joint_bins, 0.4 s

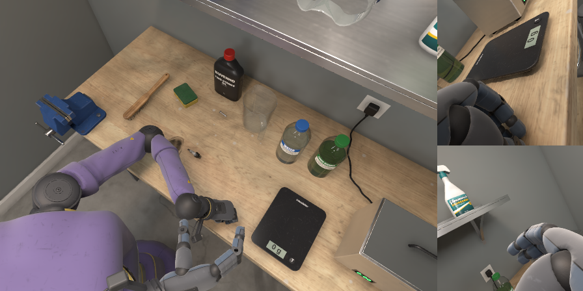R joints 127 18 -76 118 -135 78 -26, 458 78 412, 39 87 -30, 92 -36 14, 83, tips 17 -11 104, 26 92 107, 7 92 107. L joints 69 43 -64 125 37 -93 68, 506 169 18, 1 0 -100, -100 0 -1, 0, tips 17 -32 106, 26 -46 106, 7 -46 106. Torso joints 270. Camera 462 3 891, 7 45 -89, 99 -17 -1

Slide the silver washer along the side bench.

128 128 128 128 128 128 128 255 128 128 128 128 128 128 128 128 128 127 128 127 127 126 130 128 0 128 128 128 128 128 128 128 128 128 128
